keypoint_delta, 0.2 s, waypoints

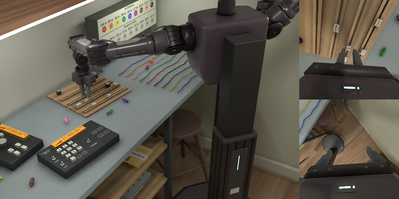R 586 709 1843, 0 100 0, 95 0 31, 110. L -348 975 1615, 0 100 0, 89 0 -46, 23. Base. Camera 1038, -1 53 85, 100 3 0

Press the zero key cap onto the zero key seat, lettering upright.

R501500499499500501499500501 L500504500500500501500500501 B500500500
